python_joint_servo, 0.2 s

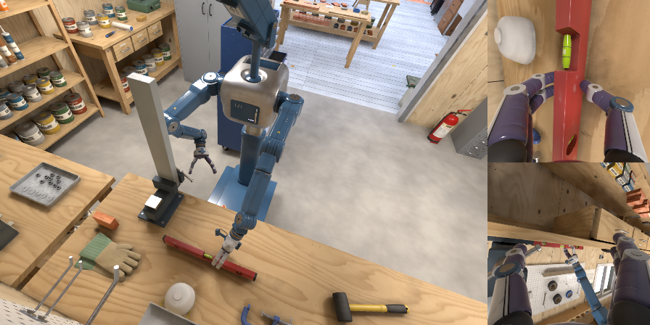R joints 80 20 127 132 -101 44, 368 -168 -8, 79 47 -40, -57 79 -20, 126, tips 0 -75 146, 12 74 147, -12 74 147. L joints 93 -2 41 45 -20 -41, 818 138 34, 57 -27 -78, -81 0 -59, 33, tips 0 26 146, 12 -24 147, -12 -25 147. Torso joints 829. Camera 1133 288 1098, -63 -17 -75, -34 94 7
right.servo_j([1.402, 0.342, 2.216, 2.310, -1.766, 0.772])
right.gripper.move(0.126)
right.move_thumb(0.000, -0.075, 0.146)
right.move_index(0.012, 0.074, 0.147)
right.move_middle(-0.012, 0.074, 0.147)
left.servo_j([1.624, -0.041, 0.708, 0.794, -0.356, -0.724])
left.gripper.move(0.033)
left.move_thumb(0.000, 0.026, 0.146)
left.move_index(0.012, -0.024, 0.147)
left.move_middle(-0.012, -0.025, 0.147)
torso.move(0.829)

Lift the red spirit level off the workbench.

right.servo_j([1.401, 0.342, 2.214, 2.309, -1.766, 0.773])
right.move_thumb(0.000, -0.074, 0.146)
left.servo_j([1.618, -0.041, 0.699, 0.795, -0.354, -0.723])
left.gripper.move(0.026)
left.move_thumb(0.000, 0.024, 0.146)
left.move_index(0.012, -0.018, 0.147)
left.move_middle(-0.012, -0.018, 0.146)
